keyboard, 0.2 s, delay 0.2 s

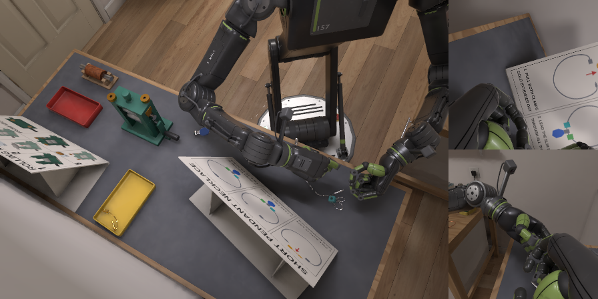R 167 887 372, 45 80 41, 78 -12 -61, 11, tips 17 28 107, 18 65 108, 6 43 74, -10 40 66, -21 39 60. L 219 897 297, -100 5 -1, -4 -55 83, 0, tips 17 -40 104, 19 -51 106, 7 -44 63, -10 -43 56, -22 -42 51. Base. Camera 1871, -11 90 42, 99 12 0

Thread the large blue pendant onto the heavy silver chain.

R> a7 f13 w13 k5 q6 j2 x1 L> thumb 1 -1 -1 index 1 1 -1 middle 0 0 4 ring 0 2 3 little 1 1 3
